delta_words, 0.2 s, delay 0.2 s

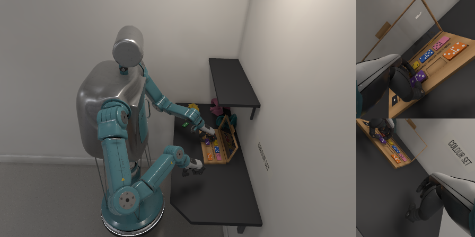R 96 888 684, 0 100 0, 97 0 23, 23, tips 16 21 106, 16 73 108, 6 44 74. L 205 944 979, 0 100 0, -100 0 -4, 11, tips 18 -28 106, 18 -64 108, 7 -45 64. Base. Camera 961, 2 61 79, 100 -3 0

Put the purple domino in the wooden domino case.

R right 0 open 1t500500500i500500500m500500500 L right 1 down 1 near 1 ccw 1 close 4t500498499i500504499m500500500
